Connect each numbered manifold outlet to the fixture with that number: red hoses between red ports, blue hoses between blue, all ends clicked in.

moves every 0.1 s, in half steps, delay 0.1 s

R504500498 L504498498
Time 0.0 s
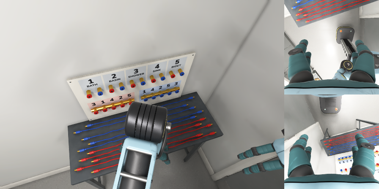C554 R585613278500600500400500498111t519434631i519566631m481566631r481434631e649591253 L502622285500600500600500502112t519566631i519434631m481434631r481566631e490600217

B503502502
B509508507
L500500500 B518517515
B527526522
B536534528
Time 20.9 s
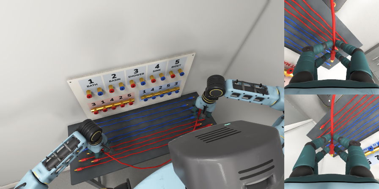C554 R569677350500600500407500536002t519492632i519511632m481512631r481489631e643623325 L452698314500600500445500416002t519514629i519496626m481491628r481515630e409641249

R382466502499470502500 L508506547500532500500
R382468502499472502500 L508506547500532500500t500480491
R382470502499472502500 L508508547500532500500
R379470504501472503500 L506508548502532501500
R379470504501470503500 L506508548502532501500i500520488m500525485
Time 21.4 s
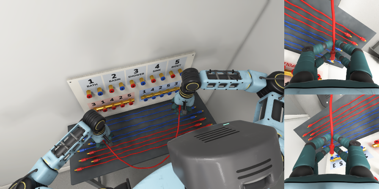C554 R543670352501600499401501515002t519492632i519511632m481512631r481489631e622616343 L453700324500600499426499432002t519514630i519496626m481491628r481515630e412648260

R379470504501470503500e380478533 L508506549503532499500
R382470502499470502500e381478523 L508506549501532498500
R381470504501472503500 L508506547500532500500
R383470505501472503500 L508508549502532501500
R391470507501472503500 L506508554504530501500
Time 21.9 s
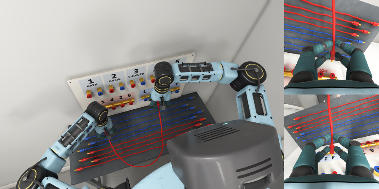C554 R517663353501600499400501493002t519492632i519511632m481512631r481489631e596611351 L455702335501600499412500452002t519514630i519496626m481491628r481515630e415651269

R402470513501474503500 L501510563506526502500
R431474520501478503500 L495510568508518502500
R461480525501484503500 L489512568509510505500
R485488522501490503500 L490508558510502503500
R496492518501494503500 L492506544509500505500
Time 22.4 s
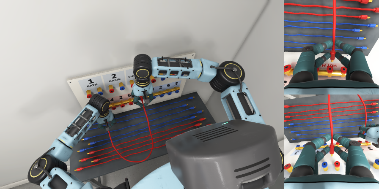C554 R500658357501600500403501476002t519492632i519511632m481512631r481489631e577610350 L453705349499600503406500466002t519514630i519496626m481491628r481515630e420653278

L497502524
hold
R503498499
R503498499
hold
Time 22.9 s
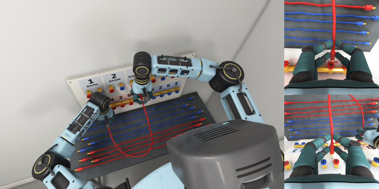C554 R500657359500600500403500474002t519492632i519511632m481512631r481489631e576610350 L452705354498600506406500466002t519514630i519496626m481491628r481515630e422653281

L503498499
hold
R504498499 L504496499
hold
hold
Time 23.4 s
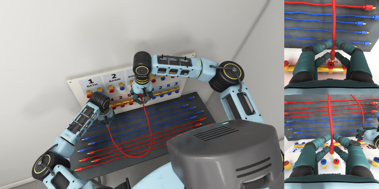C554 R500657359500600500403500474002t519492632i519511632m481512631r481489631e576610350 L452705354498600506406500466002t519514630i519496626m481491628r481515630e422653281

hold
L503498499
hold
hold
L502498507
L502498513500502500500
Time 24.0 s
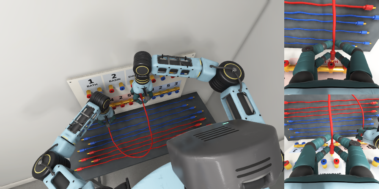C554 R500657359500600500403500474002t519492632i519511632m481512631r481489631e576610350 L453705354498600506406500466002t519514630i519496626m481491628r481515630e422653281

L498498518
L496500520
L495498522
L496498520
hold
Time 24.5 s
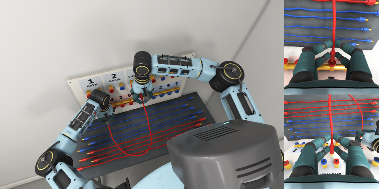C554 R500657359500600500403500474002t519492632i519511632m481512631r481489631e576610350 L452705358498600506406500467002t519514630i519495626m481491628r481515630e424653284

L500498506
hold
hold
hold
L498500514t500472483i500531476m500536473r500456468
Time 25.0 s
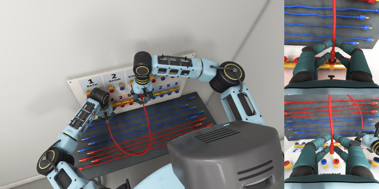C554 R500657359500600500403500474002t519492632i519511632m481512631r481489631e576610350 L451705359498600506406500466002t519514630i519495626m481491628r481515630e424653285

L495502523t500470481i500533473m500538469r500454464
L492506531i500533472r500454463
R504500501 L490508532
L490506530
L492504525m500538469
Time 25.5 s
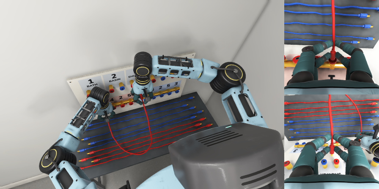C554 R500656357500600500403500474002t519492632i519511632m481512631r481489631e576610350 L451705362498600506406500466001t519513629i519496626m481492628r481515630e426653288

L496502511
L499500502
L502500494
L506498489
L506498489
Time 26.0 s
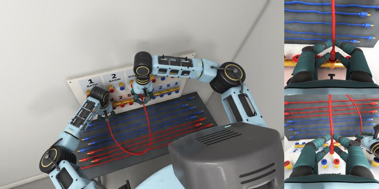C554 R500657359500600500403500474002t519492632i519510632m481512631r481489631e576610350 L451705362498600506406500466001t519513629i519496626m481492628r481515630e426653287

hold
hold
hold
hold
hold
